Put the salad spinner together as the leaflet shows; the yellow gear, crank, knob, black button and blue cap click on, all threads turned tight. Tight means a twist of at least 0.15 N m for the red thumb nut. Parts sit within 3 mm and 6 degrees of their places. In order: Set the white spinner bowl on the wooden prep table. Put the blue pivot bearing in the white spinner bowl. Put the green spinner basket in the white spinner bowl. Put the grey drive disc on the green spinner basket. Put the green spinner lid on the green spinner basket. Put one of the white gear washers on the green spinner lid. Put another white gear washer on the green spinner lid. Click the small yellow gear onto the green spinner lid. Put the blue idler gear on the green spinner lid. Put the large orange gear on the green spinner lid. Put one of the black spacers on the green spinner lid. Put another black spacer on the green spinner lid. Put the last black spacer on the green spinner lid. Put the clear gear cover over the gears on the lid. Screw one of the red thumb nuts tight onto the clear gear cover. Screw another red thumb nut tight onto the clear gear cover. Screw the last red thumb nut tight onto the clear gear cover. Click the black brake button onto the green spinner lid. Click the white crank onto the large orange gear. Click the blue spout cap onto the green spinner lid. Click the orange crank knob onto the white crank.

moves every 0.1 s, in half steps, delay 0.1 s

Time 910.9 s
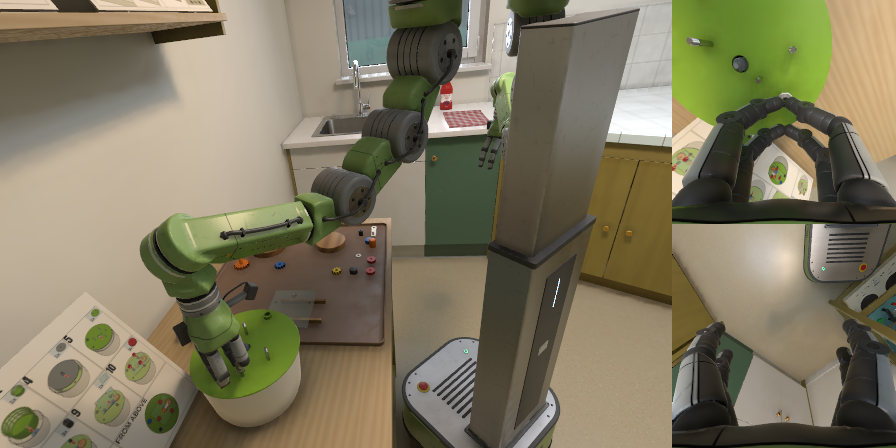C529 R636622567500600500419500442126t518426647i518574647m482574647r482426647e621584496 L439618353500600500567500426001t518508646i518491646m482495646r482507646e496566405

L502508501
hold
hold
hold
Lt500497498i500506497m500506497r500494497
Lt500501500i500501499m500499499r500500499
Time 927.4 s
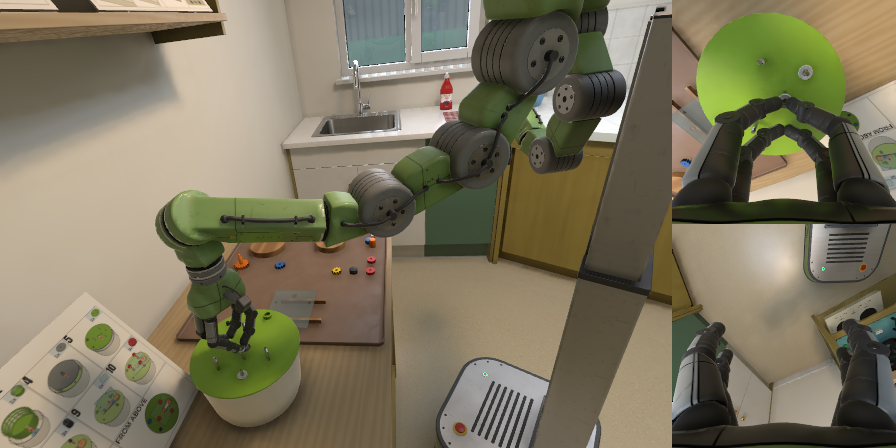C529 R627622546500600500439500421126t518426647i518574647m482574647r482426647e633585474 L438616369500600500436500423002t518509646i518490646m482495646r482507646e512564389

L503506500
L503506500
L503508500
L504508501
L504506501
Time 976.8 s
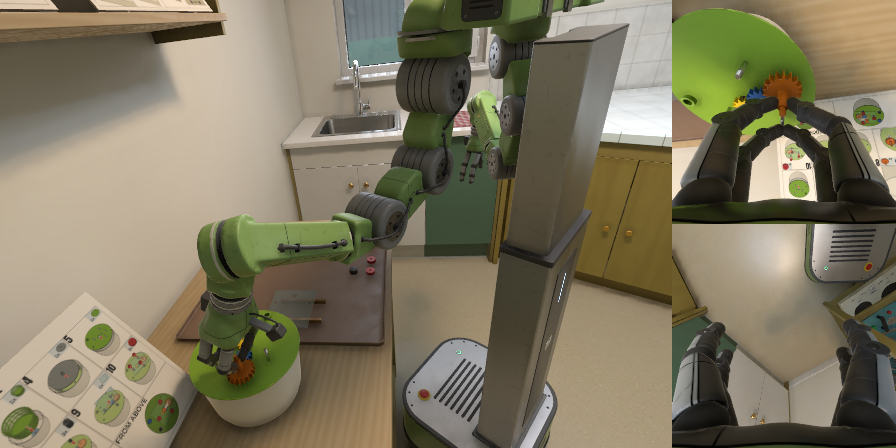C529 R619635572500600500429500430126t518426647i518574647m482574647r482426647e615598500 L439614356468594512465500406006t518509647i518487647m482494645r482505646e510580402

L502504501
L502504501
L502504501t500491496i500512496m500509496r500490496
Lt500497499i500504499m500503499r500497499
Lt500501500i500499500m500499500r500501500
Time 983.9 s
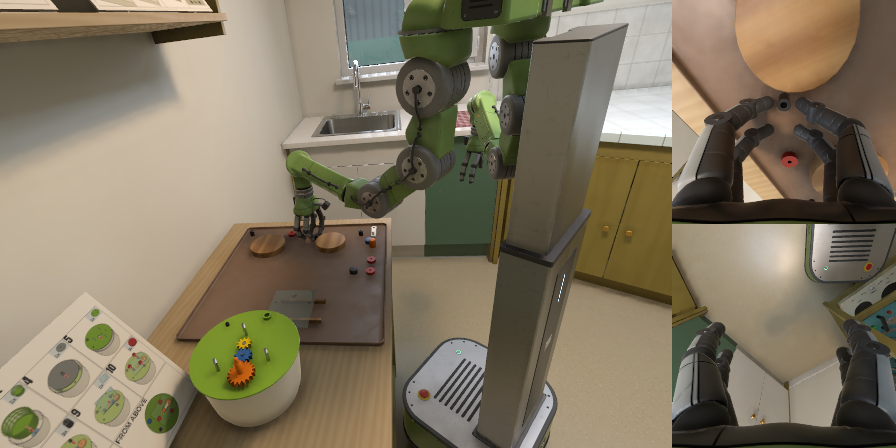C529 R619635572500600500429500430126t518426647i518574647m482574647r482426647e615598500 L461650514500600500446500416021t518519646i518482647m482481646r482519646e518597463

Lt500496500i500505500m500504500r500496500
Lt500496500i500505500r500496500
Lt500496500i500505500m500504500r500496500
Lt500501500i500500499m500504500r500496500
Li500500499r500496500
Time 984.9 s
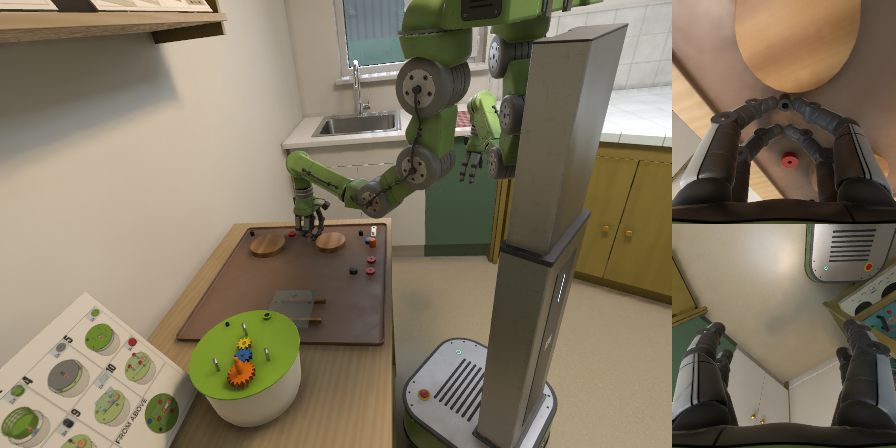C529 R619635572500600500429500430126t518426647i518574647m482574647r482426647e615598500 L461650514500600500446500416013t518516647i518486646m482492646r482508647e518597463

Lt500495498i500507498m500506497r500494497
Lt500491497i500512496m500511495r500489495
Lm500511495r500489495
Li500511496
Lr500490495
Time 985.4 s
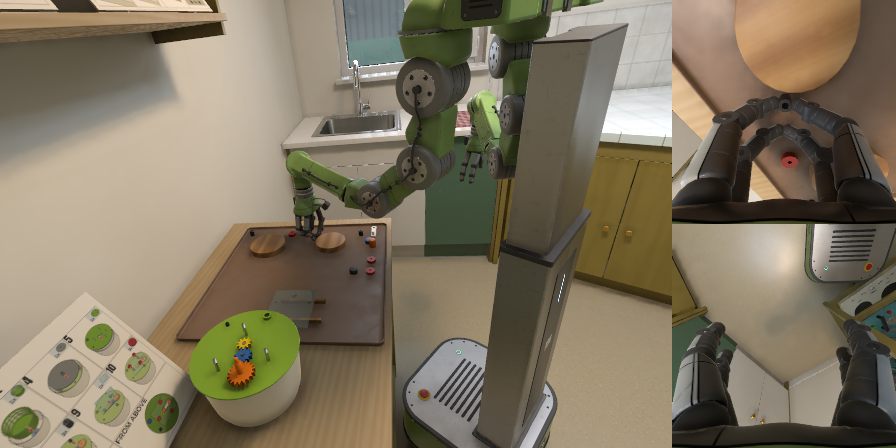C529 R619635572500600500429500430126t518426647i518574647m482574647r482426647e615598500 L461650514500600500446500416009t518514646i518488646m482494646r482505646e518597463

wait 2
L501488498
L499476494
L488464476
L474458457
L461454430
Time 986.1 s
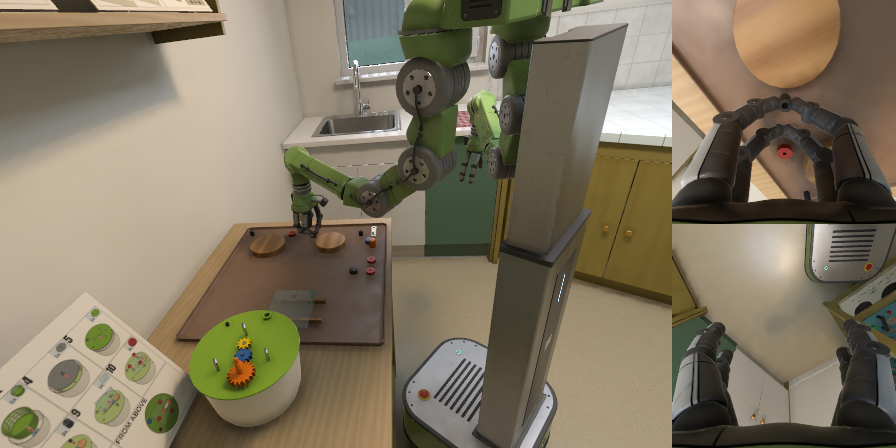C529 R619635572500600500429500430126t518426647i518574647m482574647r482426647e615598500 L459645511500600500446500416009t518514646i518488646m482494646r482505646e518596463

L453452412
L446454397498500499500
L443456390
L445458384
L449460382
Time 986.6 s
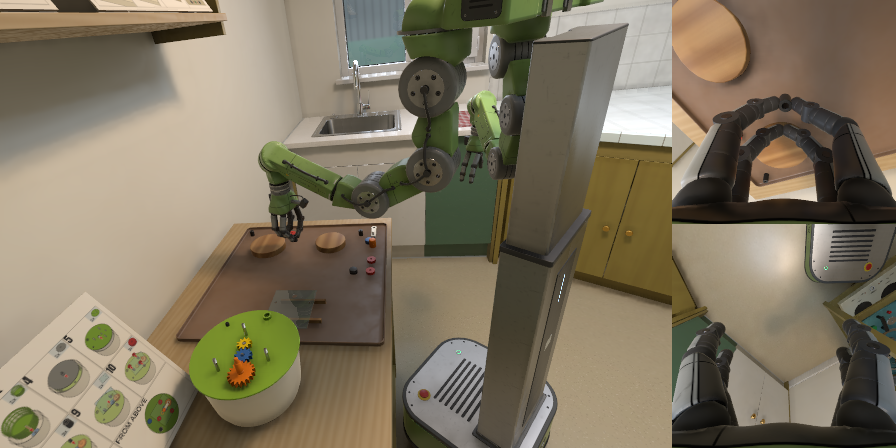C529 R619635572500600500429500430126t518426647i518574647m482574647r482426647e615598500 L446633487500600501446501416009t518514646i518488646m482494646r482505646e514592455

L452462382
L454462378
L458462376
L461464376
L464466375
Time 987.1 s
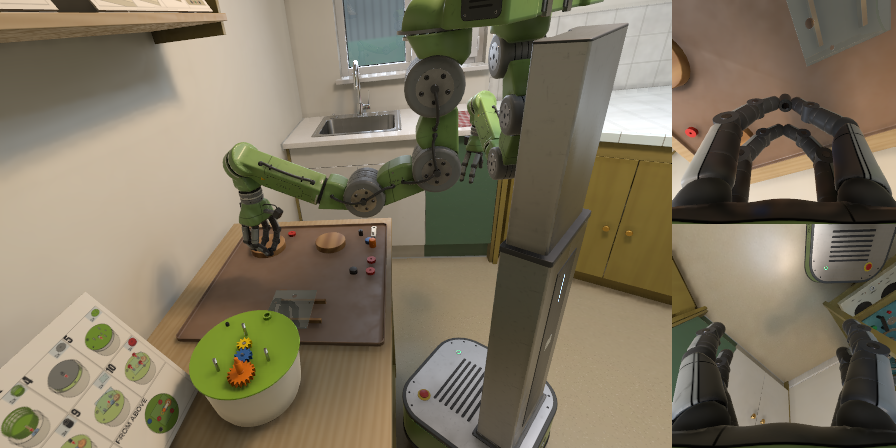C529 R619635572500600500429500430126t518426647i518574647m482574647r482426647e615598500 L435624456501600501446501416009t518514646i518488646m482494646r482505646e508585446

L468466373
Re500502500 L472468374e474462457
L476468372
L479470372
L483472370
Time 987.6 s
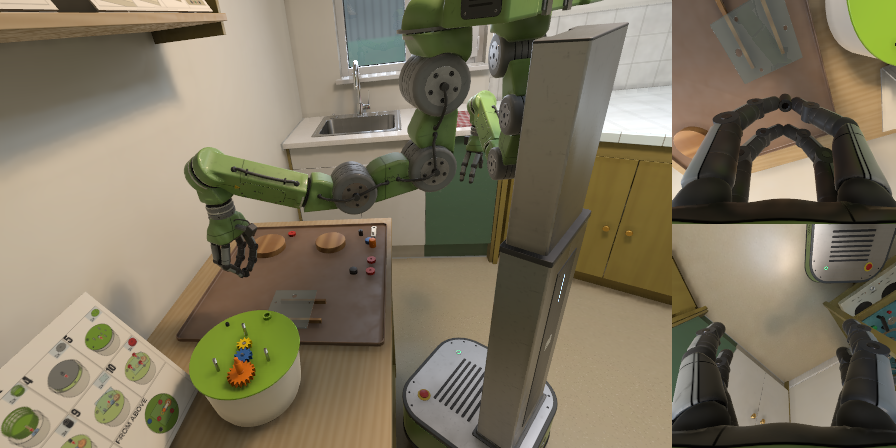C529 R619635572500600500429500430126t518426647i518574647m482574647r482426647e615599500 L427616423501600501446501416009t518514646i518488646m482494646r482505646e500576434

L487472370
L491474368
L495478370
L499480371
L502484381
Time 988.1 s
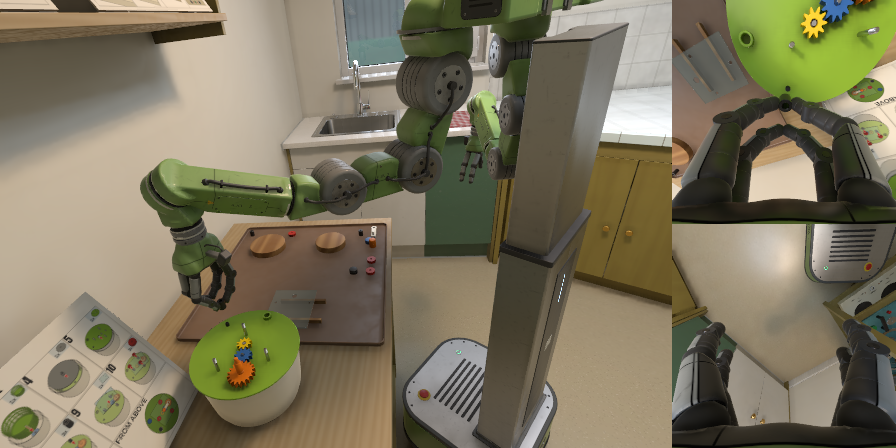C529 R619635572500600500429500430126t518426647i518574647m482574647r482426647e615599500 L424610389501600501446501416009t518514646i518488646m482494646r482505646e493567419

L504490395
L505500417
L506504437
L504510464
L502510484
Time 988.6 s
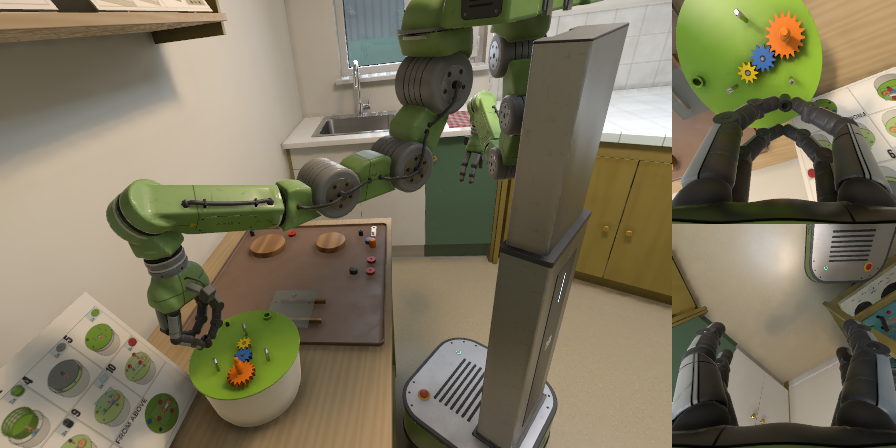C529 R619635572500600500429500430126t518426647i518574647m482574647r482426647e615599500 L425609366501600501446501416009t518514646i518488646m482494646r482505646e489561406

L502506494
L501500498
L502498501499500502500
hold
hold
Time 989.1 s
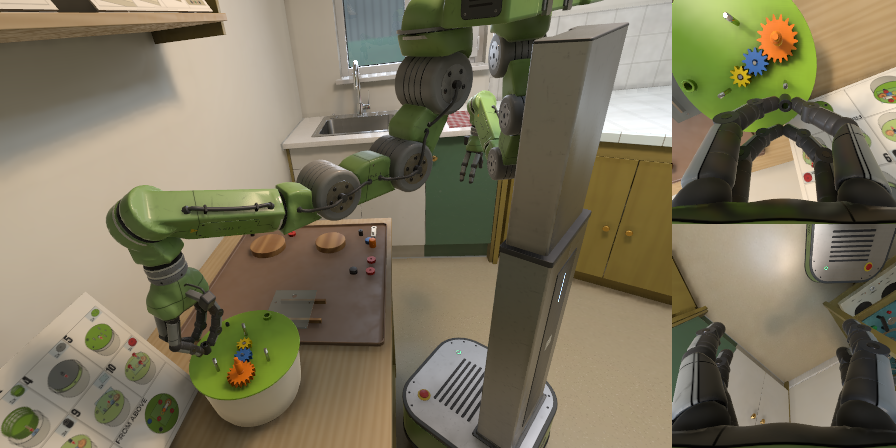C529 R619635572500600500429500430126t518426647i518574647m482574647r482426647e615599500 L424611365500600500446500416009t518514646i518488646m482494646r482505646e489562404

hold
hold
L503498502
L505498504
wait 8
L504498498
L508498496
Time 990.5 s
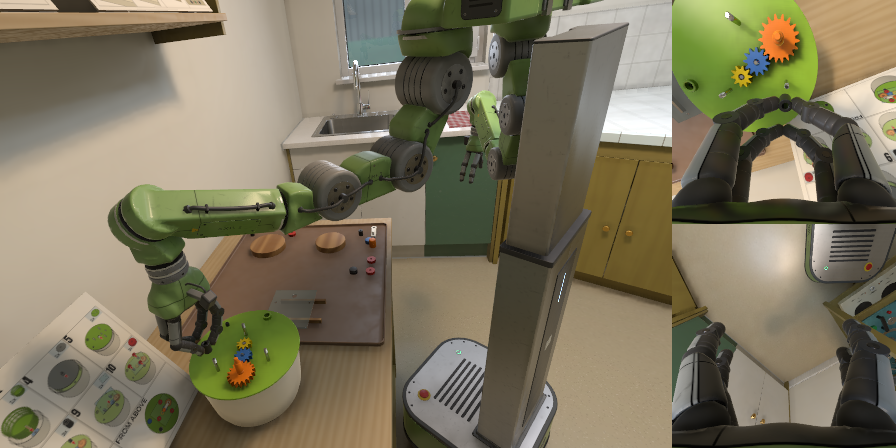C529 R619635572500600500429500430126t518426647i518574647m482574647r482426647e615599500 L425611365500600500446500416009t518514646i518488646m482494646r482505646e489562405

L510500493
L512502494
L510502493
L508500496
L507500497
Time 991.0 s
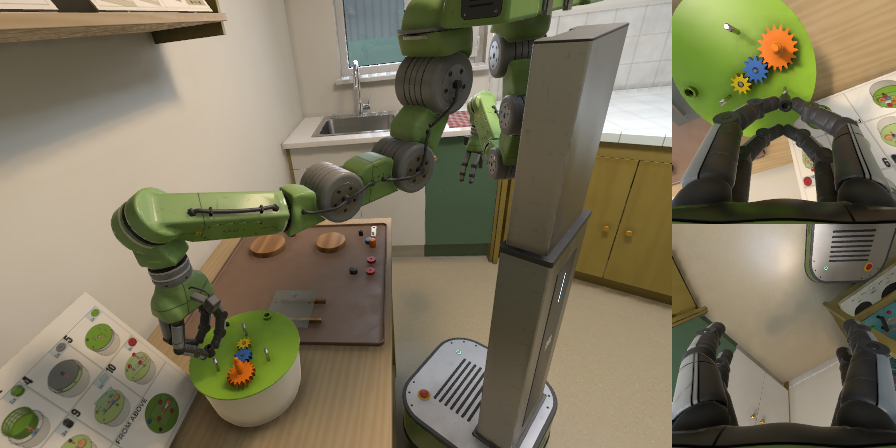C529 R619635572500600500429500430126t518426647i518574647m482574647r482426647e615599500 L427612363500600500446500416009t518514646i518488646m482494646r482505646e490563404

L506504499
L503506500
L503508500
L502508501
L502510501
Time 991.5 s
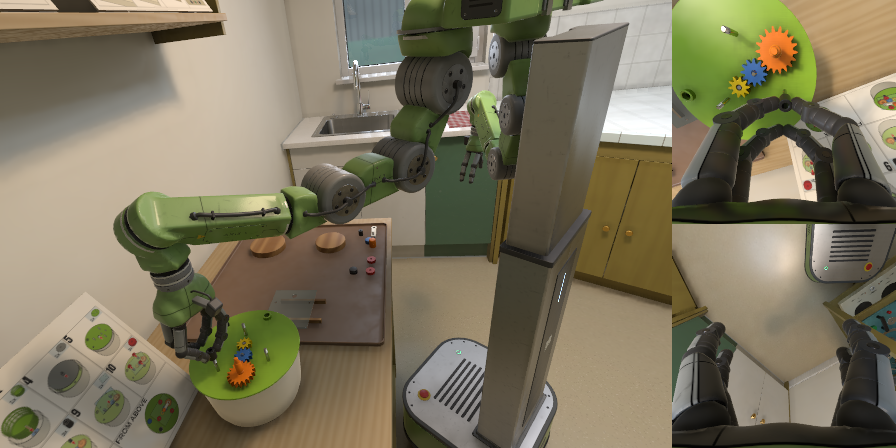C529 R619635572500600500429500430126t518426647i518574647m482574647r482426647e615599500 L427613363500600500446500416009t518514646i518488646m482494646r482505646e491564404

L502508501
L503508500
L504508501
L504510501
L502510501
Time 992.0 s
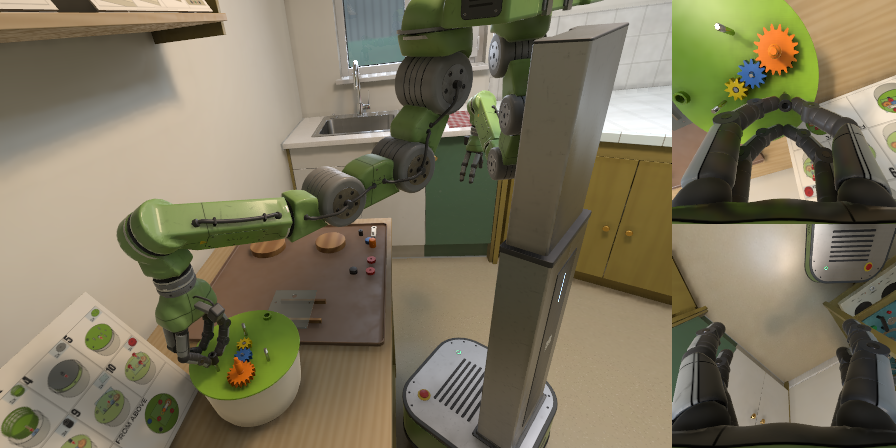C529 R619635572500600500429500430126t518426647i518574647m482574647r482426647e615599500 L427616363500600500446500416009t518514646i518488646m482494646r482505646e491565404

L502508501
L503508500
L503508500
L503510500
L502508501
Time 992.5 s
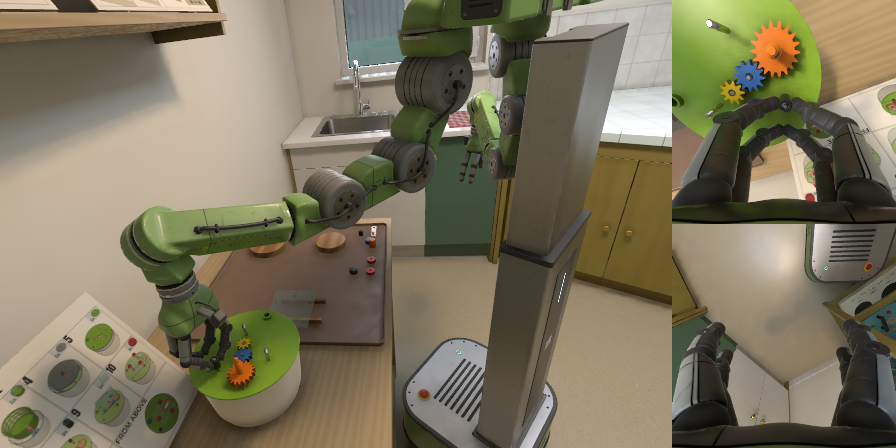C529 R619635572500600500429500430126t518426647i518574647m482574647r482426647e615599500 L427619363500600500446500416009t518514646i518488646m482494646r482505646e491567404

L503508502
L503508502
L503510500
L503506500
L503502500
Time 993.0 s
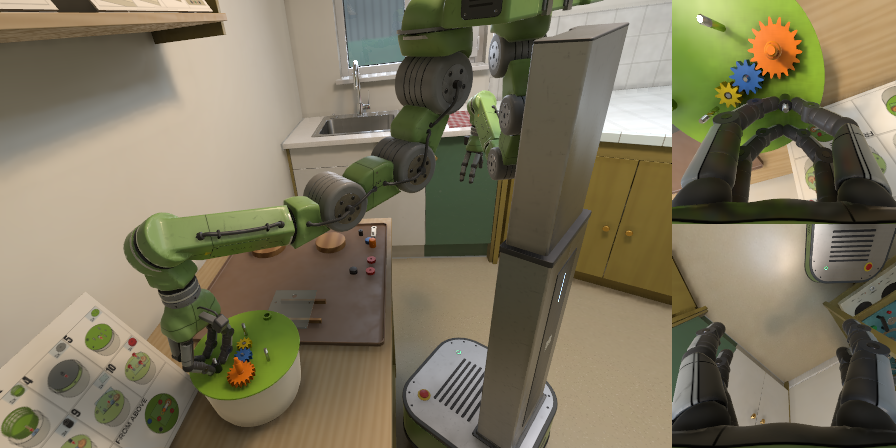C529 R619635572500600500429500430126t518426647i518574647m482574647r482426647e615599500 L427622363500600500446500416009t518514646i518488646m482494646r482505646e491568404

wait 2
Lt500495498i500508497m500507497r500493497
Lt500499499i500502499m500502499r500498499
Lt500501500i500499500m500499500r500501500
Lt500501500i500499500m500499500r500501500
Lt500502500i500498500m500498500r500502500
Lt500503500i500498500m500498500r500502500
Lt500505500i500495500m500493500r500507500
Lt500503500i500496500m500491500r500509500
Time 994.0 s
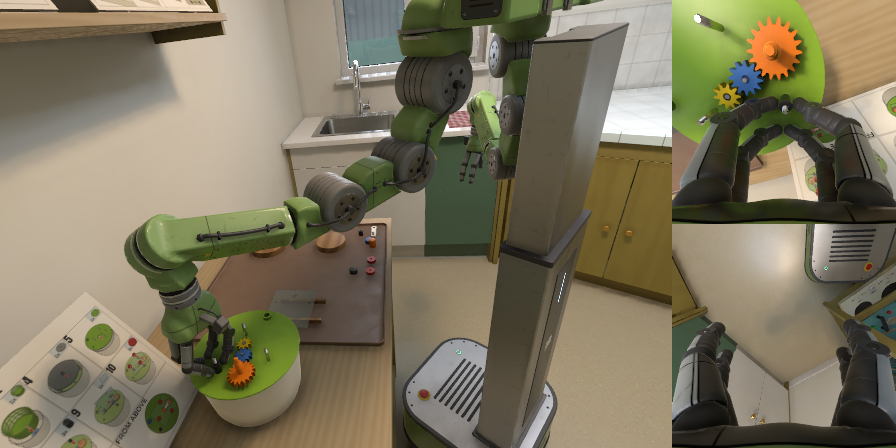C529 R619635572500600500429500430126t518426647i518574647m482574647r482426647e615599500 L427622363500600500446500416016t518517646i518485646m482491646r482508646e491569404

Lt500500501r500508500
Lt500498500r500505500
L502494501
L502482501
L500468503t500502500i500498500m500497500r500503500
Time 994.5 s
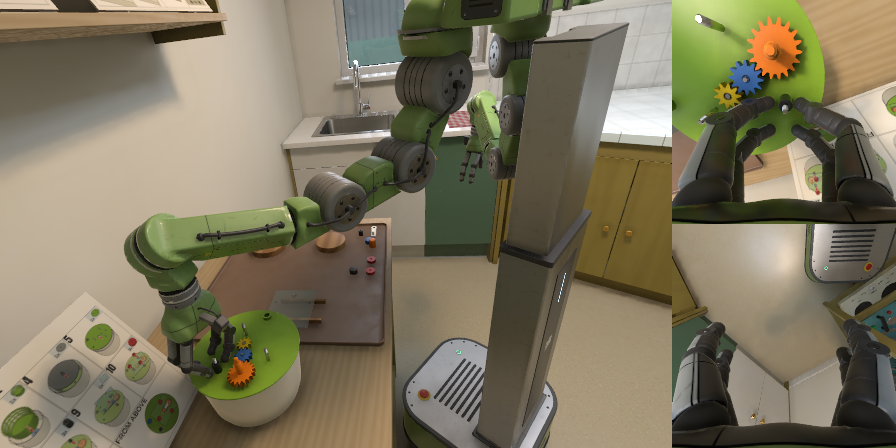C529 R619635572500600500429500430126t518426647i518574647m482574647r482426647e615599500 L427621363500600500446500416020t518518646i518482646m482483646r482517646e491568404

L495454514t500503500
L485448531i500498500
L468460565501500498500
L453478597
L447490617
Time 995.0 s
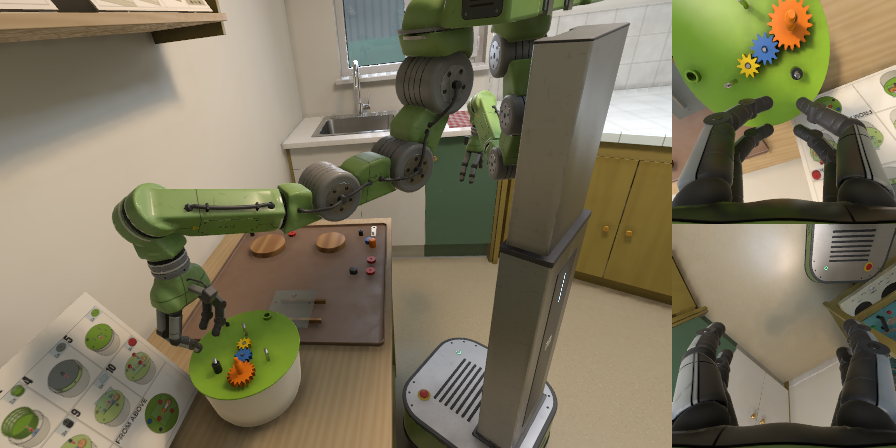C529 R619635572500600500429500430126t518426647i518574647m482574647r482426647e615599500 L422612372500600500446500416025t518521646i518480647m482480646r482520646e489564407

L450496624
L458498627
R503500500 L466498629
L476502628502500501500
L483502630
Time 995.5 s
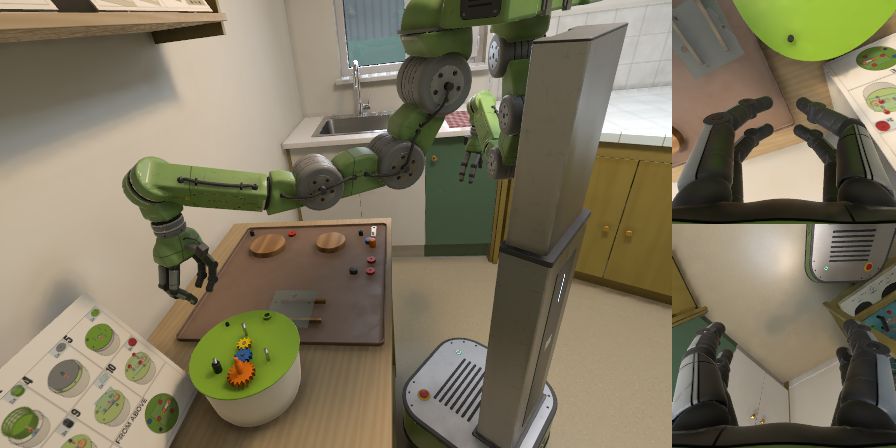C529 R618635572500600500429500430126t518426647i518574647m482574647r482426647e615599500 L410611405501600500446500416025t518521646i518480647m482480646r482520646e483564422

L490504631
L496504633
L505506634
L513506633
L521506631
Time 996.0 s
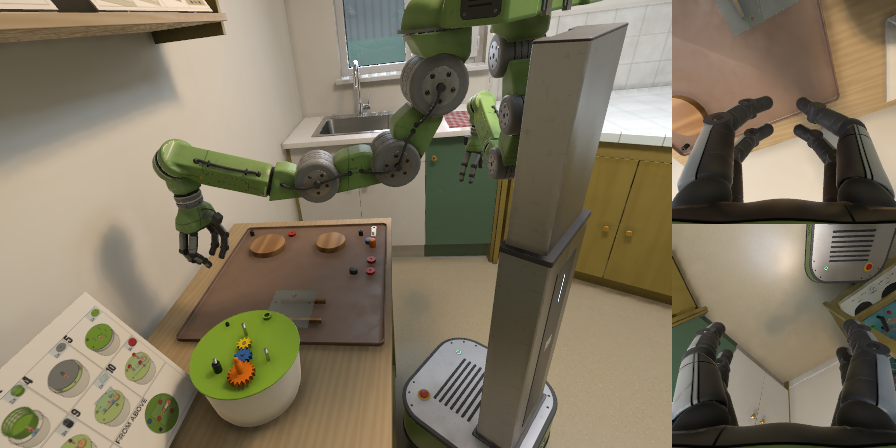C529 R619635572500600500429500430126t518426647i518574647m482574647r482426647e615599500 L407613439500600500446500416025t518521646i518480647m482480646r482520646e482568438

L527506630
L535508629
L543510625
L553510622
L560510619
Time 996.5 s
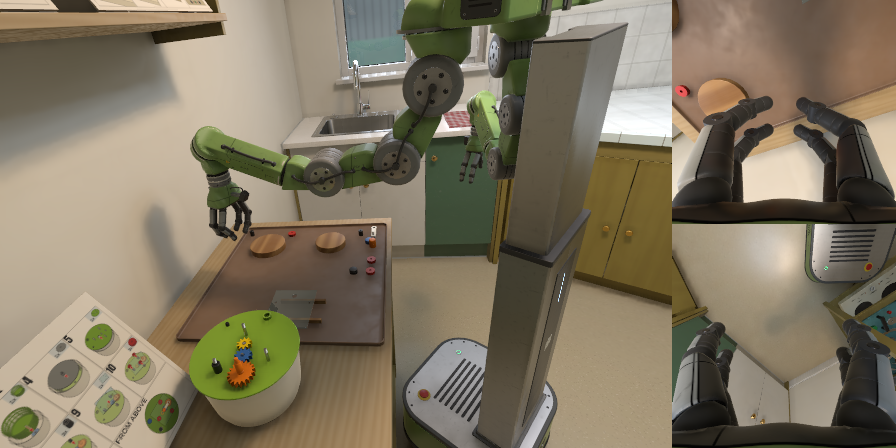C529 R619635572500600500429500430126t518426647i518574647m482574647r482426647e615599500 L415616473500600500446500416025t518521646i518480647m482480646r482520646e486572453

Re500502500 L569512613e539516545
L575514608e542518545
L583514604e545522540
L590516597e548526537
L598516590e553526529
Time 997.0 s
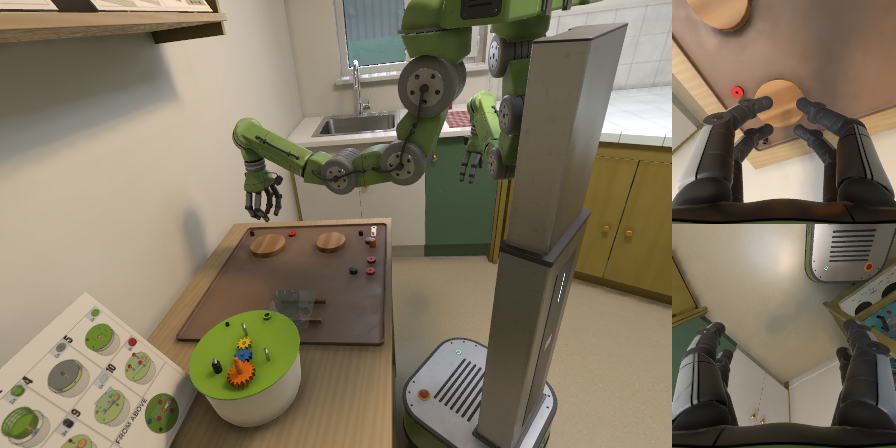C529 R619635572500600500429500430126t518426647i518574647m482574647r482426647e615599500 L433619502500600500446500416025t518521646i518480647m482480646r482520646e497577465

L603520579e555528523
L611522568e561530514
L618524558e564532507
L623526542e568530495
Re500502500 L626530527e571526480
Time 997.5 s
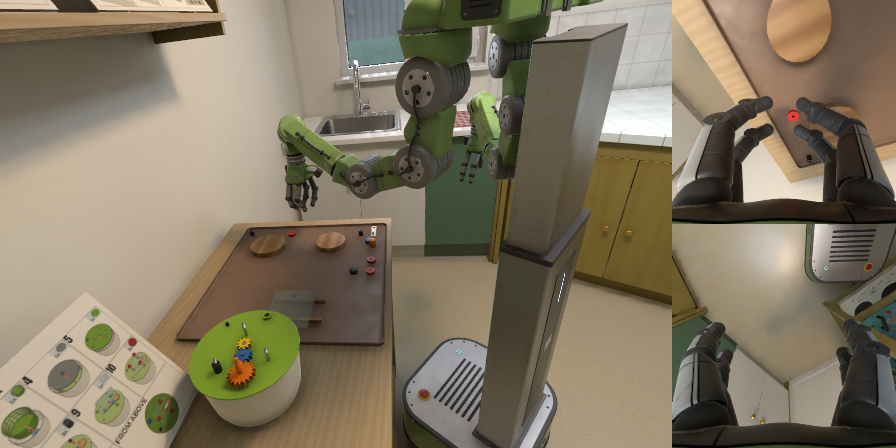C529 R619635572500600500429500430126t518426647i518574647m482574647r482426647e615599500 L461625521500600500446500416025t518521646i518480647m482480646r482520646e512585470

L627536508e573532467
L623540490e570538454
L606542473e563540444
L584542462e552532441
L559544459
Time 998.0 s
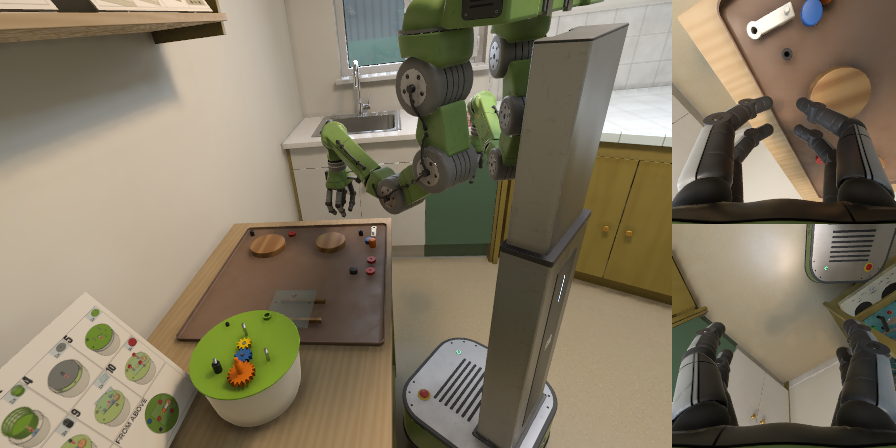C529 R619635572500600500429500430126t518426647i518574647m482574647r482426647e615599500 L492635521499600500446500416025t518521646i518480647m482480646r482520646e531594460

L537538465
L519528477
L509520487
hold
hold
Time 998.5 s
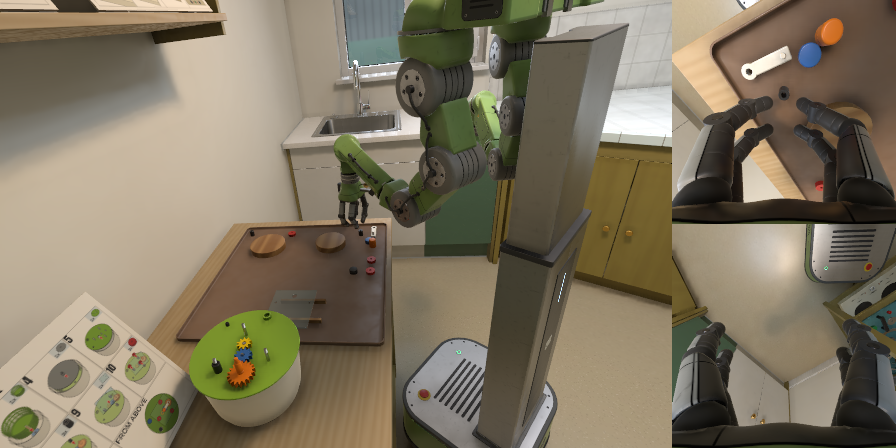C529 R619635572500600500429500430126t518426647i518574647m482574647r482426647e615599500 L499643514500600500446500416025t518521646i518480647m482480646r482520646e538599451

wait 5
L500500497
L498502496
hold
hold
L501500498
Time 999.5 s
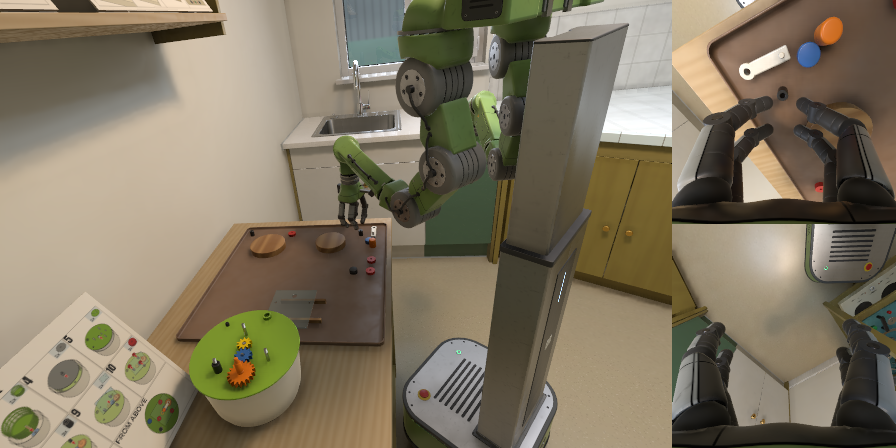C529 R619635572500600500429500430126t518426647i518574647m482574647r482426647e615599500 L499643514500600500446500416025t518521646i518480647m482480646r482520646e538600451

L503508500
L503518500
L503526500
L501528498500498503500
L501524498
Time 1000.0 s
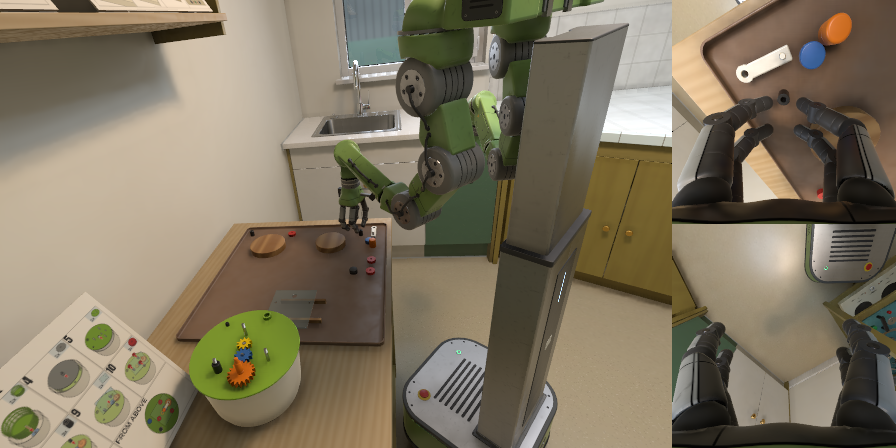C529 R619635572500600500429500430126t518426647i518574647m482574647r482426647e615599500 L499647515500600500446500416025t518521646i518480647m482480646r482520646e538601451

L501516498500500500500
L501506498
hold
hold
Lt500495500i500505500m500504500r500496500
hold
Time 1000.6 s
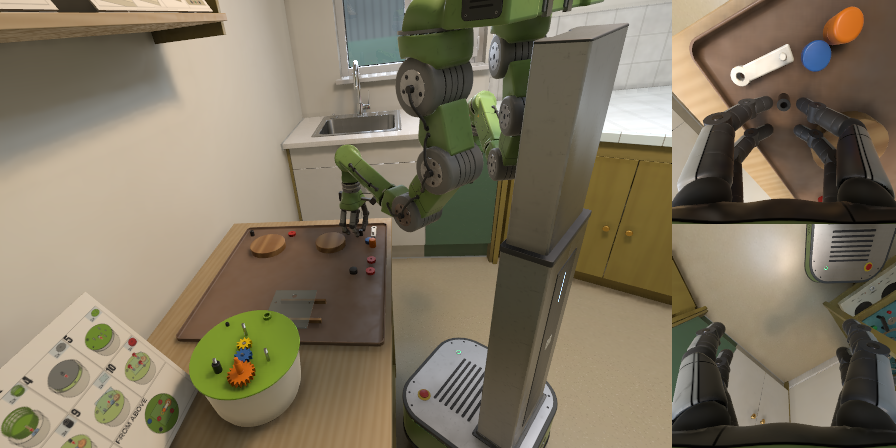C529 R619635572500600500429500430126t518426647i518574647m482574647r482426647e615599500 L499650514500600500447500416025t518521646i518480647m482480646r482520646e539602450

Lt500495500i500505500m500504500r500496500
L501500498t500495500i500505500m500504500r500495500
Lt500495500i500505500m500504500
Lt500495500i500505500m500504500r500495500
Lt500501500i500500499m500504500r500495500
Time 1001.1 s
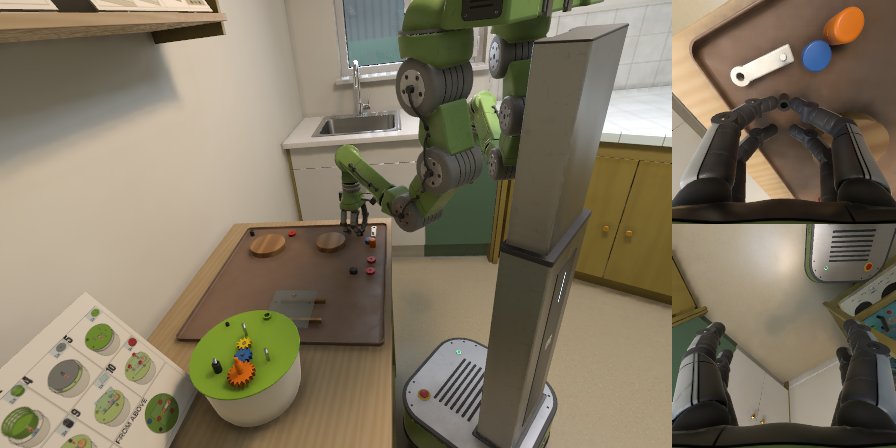C529 R619635572500600500429500430126t518426647i518574647m482574647r482426647e615599500 L499650514500600500446500416011t518513647i518486647m482486646r482513646e539602450

Li500500499m500504500r500495500
Lm500504500r500495500
Lm500504500r500495500
Lm500504500r500496500
Lm500504500r500497500
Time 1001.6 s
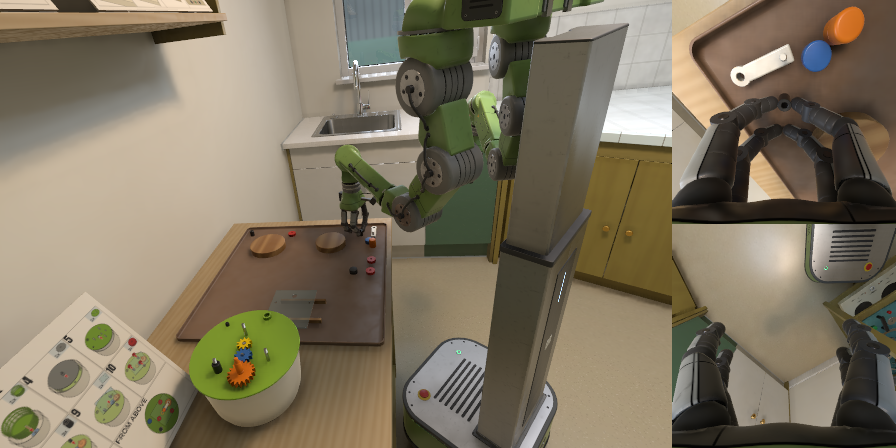C529 R619635572500600500429500430126t518426647i518574647m482574647r482426647e615599500 L499650514500600500446500416013t518515647i518486647m482492646r482506647e539602450

Lt500497499i500503499m500503499r500497499
Lt500493498i500509497m500507496r500492496
Lt500491496i500513495m500511494r500487493
Lt500492497r500488494
hold
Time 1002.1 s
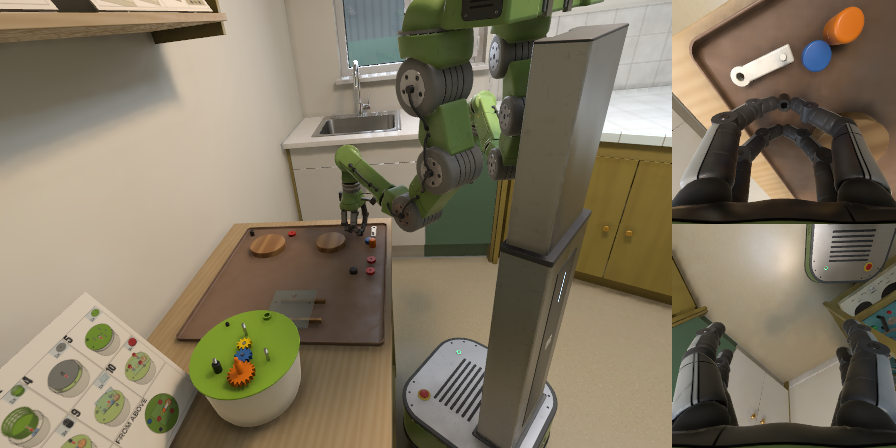C529 R619635572500600500429500430126t518426647i518574647m482574647r482426647e615599500 L499650514500600500446500416009t518512646i518487646m482493646r482505646e539602450

hold
L500488500
L498476503
L486464519
L472458539500502500500
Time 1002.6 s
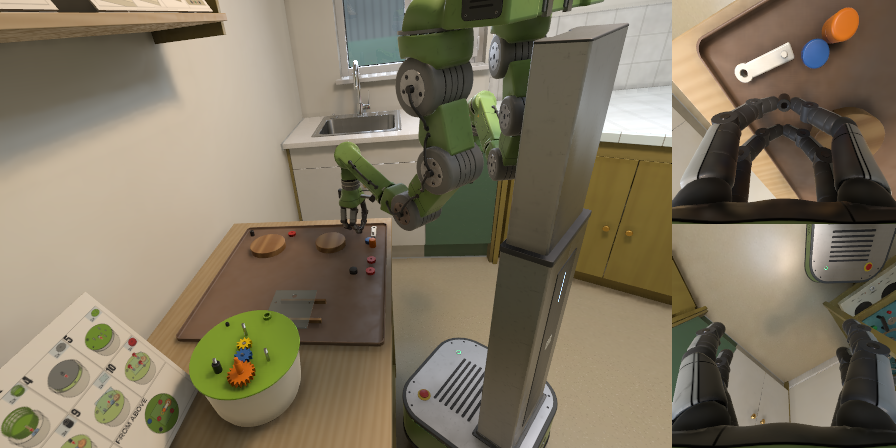C529 R619635572500600500429500430126t518426647i518574647m482574647r482426647e615599500 L499647515500600500446500416009t518513646i518487646m482493646r482505646e538601451

L453446555500512500500
L437438556500524500500
L419434533500530500500
L404434500502534501500
L398442464502534501500
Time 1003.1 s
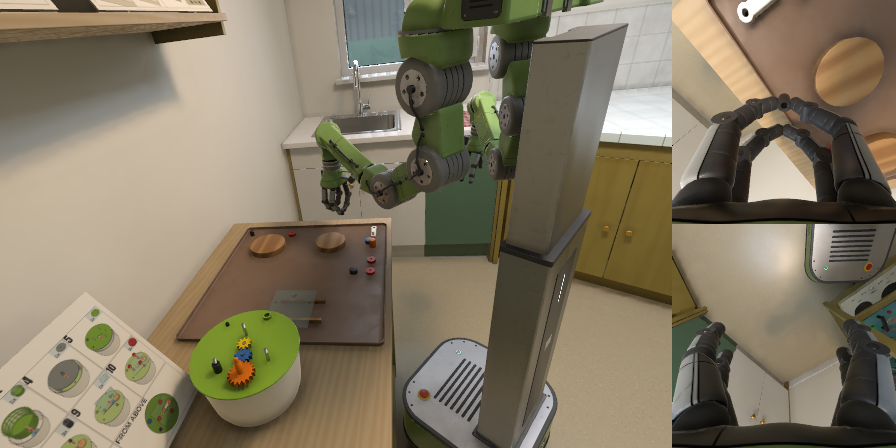C529 R619635572500600500429500430126t518426647i518574647m482574647r482426647e615599500 L483633526500600499433500426009t518513646i518487646m482493646r482505646e527593465

L400452438502534501500
L405464419500534500500
L411470411499534502500
L419474407499532502500
L424476401499532502500
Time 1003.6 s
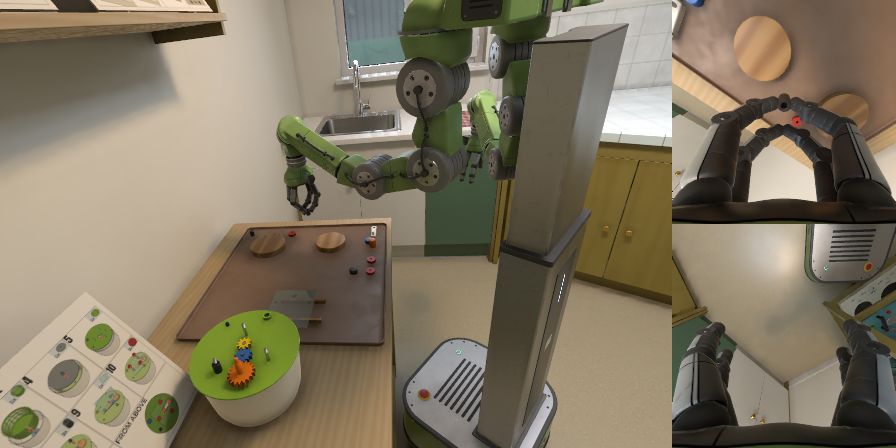C529 R619635572500600500429500430126t518426647i518574647m482574647r482426647e615599500 L458622508500600501414501449009t518513646i518487646m482493646r482505646e516583463

L431478394499534502500
L437480388499534502500
L445482384499534502500
L451484383499534502500
L459484382499534502500
